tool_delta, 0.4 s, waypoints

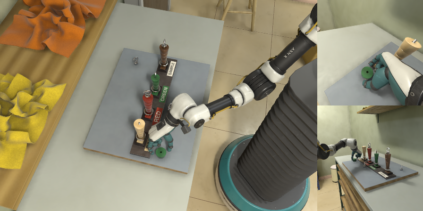R 9 1109 458, 8 93 -36, -98 0 -20, 35, tips 15 12 125, 15 81 125, 6 44 74, -10 40 66, -21 39 59. Base. Camera 1162, 0 86 52, 100 0 0

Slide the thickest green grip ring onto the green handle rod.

R499500511500501499488t500508500i500491500m500501500l500500500
